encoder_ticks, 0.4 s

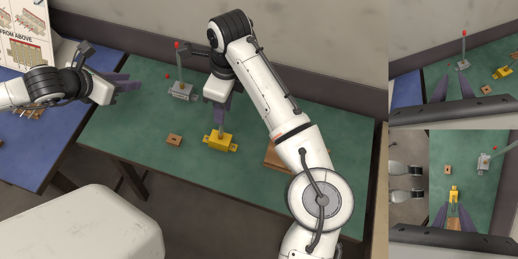R joints 112 3 -95 47 109 -102 -38, 558 -46 175, -1 0 -100, 99 -12 -1, 32. L joints 129 56 -118 111 -97 51 -138, 586 215 173, 67 -22 -71, -31 -95 0, 32. Torso joints 205. Camera 174 -123 797, 45 18 -87, 31 -95 -4
3320,2085,970,2583,3286,883,1613,32,3516,2682,703,3311,942,2626,482,32,205

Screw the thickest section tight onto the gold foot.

3311,2086,995,2585,3261,873,1128,32,3517,2681,704,3311,944,2627,481,32,204
